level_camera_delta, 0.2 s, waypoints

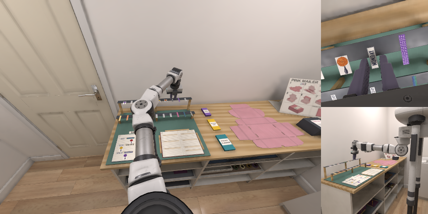R 98 477 700, -1 98 20, 100 -1 8, 19. Base. Camera 1483, 0 63 78, 100 0 0

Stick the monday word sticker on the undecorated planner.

R499510499500500500496 B500500500
